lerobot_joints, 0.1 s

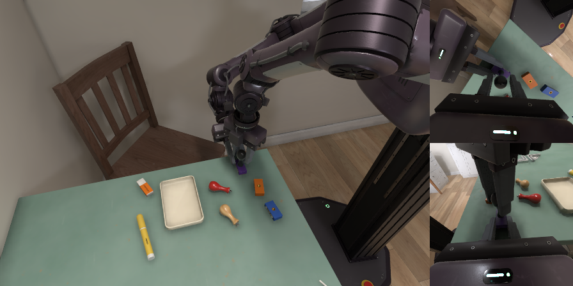R joints 31 45 -51 83 -63 26 -169, 428 -84 18, -11 88 -46, 99 12 -1, 24. L joints 108 -8 -128 90 -50 17 -133, 423 -63 61, 0 0 -100, -62 79 0, 37. Torso joints 733. Camera 570 446 642, -9 -70 -71, -99 14 -1
{"right_j1.pos": 31.3, "right_j2.pos": 45.2, "right_j3.pos": -51.2, "right_j4.pos": 83.0, "right_j5.pos": -62.7, "right_j6.pos": 26.3, "right_j7.pos": -169.0, "right_grip.pos": 22, "left_j1.pos": 107.9, "left_j2.pos": -7.8, "left_j3.pos": -127.7, "left_j4.pos": 90.4, "left_j5.pos": -49.5, "left_j6.pos": 17.2, "left_j7.pos": -133.4, "left_grip.pos": 34, "t1.pos": 732.9}

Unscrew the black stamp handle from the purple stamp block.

{"right_j1.pos": 31.3, "right_j2.pos": 45.2, "right_j3.pos": -51.2, "right_j4.pos": 83.0, "right_j5.pos": -62.7, "right_j6.pos": 26.3, "right_j7.pos": -169.0, "right_grip.pos": 1, "left_j1.pos": 110.9, "left_j2.pos": -9.9, "left_j3.pos": -131.1, "left_j4.pos": 91.1, "left_j5.pos": -44.7, "left_j6.pos": 19.6, "left_j7.pos": -151.9, "left_grip.pos": 16, "t1.pos": 733.0}
